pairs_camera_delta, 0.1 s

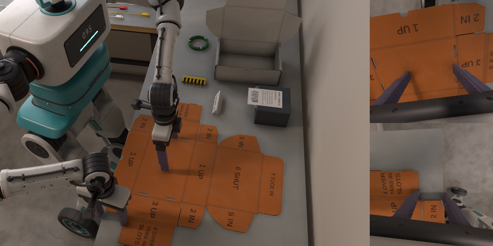R -206 266 1093, -1 62 78, -94 -27 20, 63. L -49 89 1227, 5 63 78, 20 -77 61, 116. Base. Camera 1040, 0 -62 -78

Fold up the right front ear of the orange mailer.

R: position x=+0 y=+6 z=+6 rotation rx=+0.0 ry=-0.1 rz=+0.0 grip=-30 | L: position x=+0 y=+9 z=+13 rotation rx=-0.1 ry=+0.1 rz=-0.1 | base forward=+0 left=+0 turn_left=+0.0
